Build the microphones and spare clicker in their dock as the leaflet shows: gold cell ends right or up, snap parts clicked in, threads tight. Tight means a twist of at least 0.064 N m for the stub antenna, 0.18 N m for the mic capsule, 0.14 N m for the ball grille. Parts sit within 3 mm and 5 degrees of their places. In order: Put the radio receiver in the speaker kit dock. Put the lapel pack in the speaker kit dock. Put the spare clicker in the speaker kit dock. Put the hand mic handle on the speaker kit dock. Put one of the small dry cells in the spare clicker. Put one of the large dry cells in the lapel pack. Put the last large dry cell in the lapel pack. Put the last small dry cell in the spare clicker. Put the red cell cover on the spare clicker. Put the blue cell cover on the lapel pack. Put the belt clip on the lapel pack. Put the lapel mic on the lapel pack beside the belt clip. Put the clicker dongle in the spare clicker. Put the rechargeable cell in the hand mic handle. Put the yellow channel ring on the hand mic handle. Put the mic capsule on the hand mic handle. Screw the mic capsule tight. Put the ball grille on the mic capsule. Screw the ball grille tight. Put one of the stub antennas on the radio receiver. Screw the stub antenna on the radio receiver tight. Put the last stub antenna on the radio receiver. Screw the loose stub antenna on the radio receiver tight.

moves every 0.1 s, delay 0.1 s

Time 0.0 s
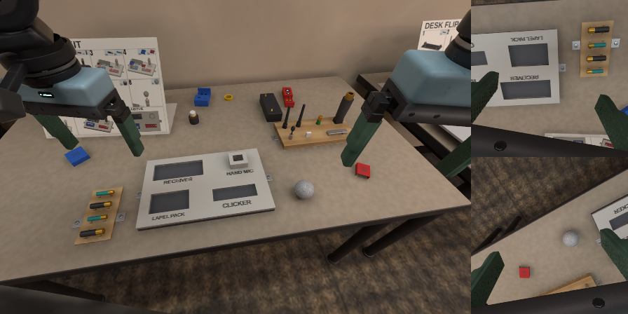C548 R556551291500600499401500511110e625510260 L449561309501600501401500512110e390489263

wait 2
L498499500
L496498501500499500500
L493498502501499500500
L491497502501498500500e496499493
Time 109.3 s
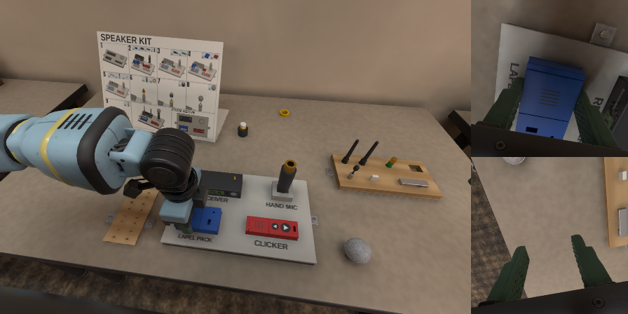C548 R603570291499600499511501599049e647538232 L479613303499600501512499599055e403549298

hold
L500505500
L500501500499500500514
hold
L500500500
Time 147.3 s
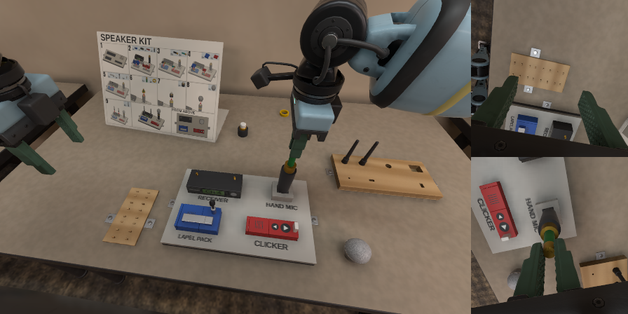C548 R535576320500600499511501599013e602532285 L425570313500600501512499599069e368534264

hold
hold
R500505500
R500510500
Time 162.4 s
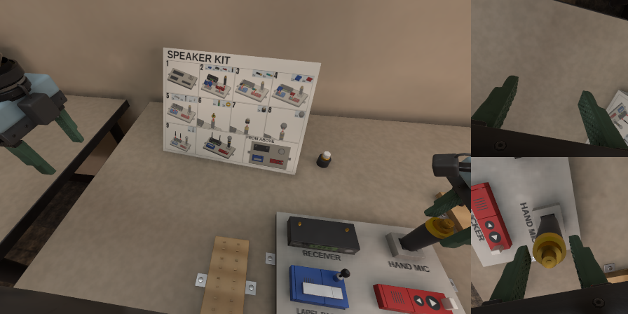C548 R595589286499600499512501599049e647542231 L425570313500600501512499599069e368534264

hold
hold
R500494500
R500487501
R498479505500499500500e499491506
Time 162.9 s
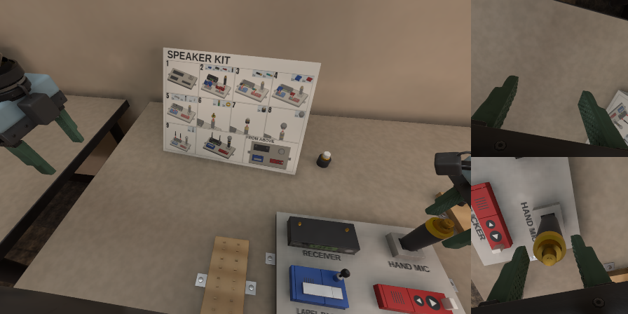C548 R595586287499600499512501599049e647541231 L425570313500600501512499599069e368534264

R495475512500498500507
R491479525500495500500
R486487538500491500500
R481500551500488500500
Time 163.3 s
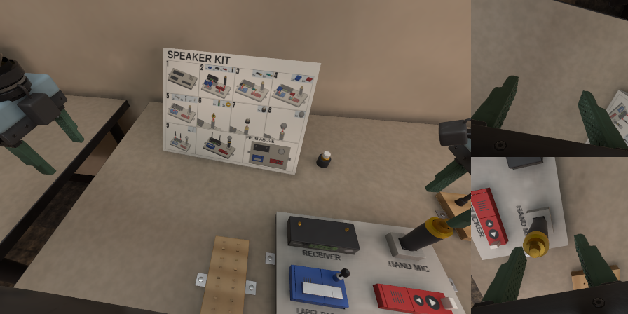C548 R591578297499600499504501600056e643538243 L425570313500600501512499599069e368534264

R479511559500487500500e473502552
R477518562500486500500e469502550
R477521562501486500500
R477523561501486500500
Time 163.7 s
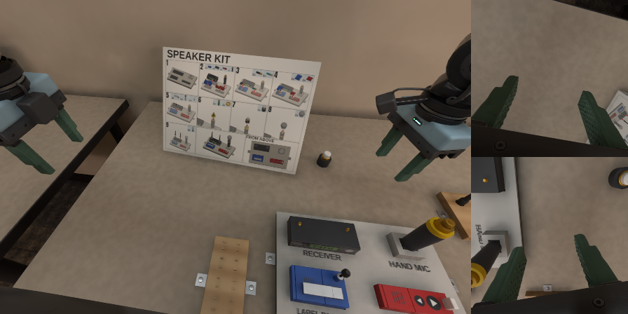C548 R581584323499600499484501599056e629539265 L425569313500600501512499599069e368534264

R479525559501487500500
R481522553501488500500
R484521543501490500500
R490516529501493500500
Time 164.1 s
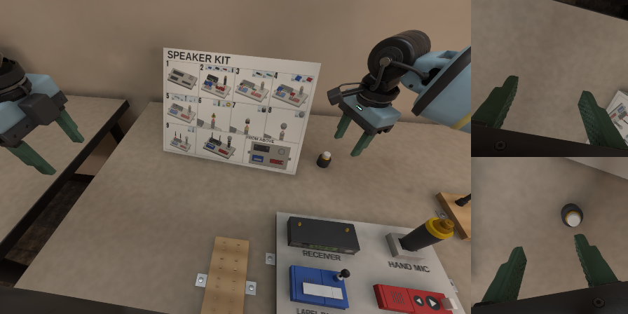C548 R572593345499600498467501594056e611543280 L425570313500600501512500599069e368534264

R494512518501496500500
R498506508
hold
hold
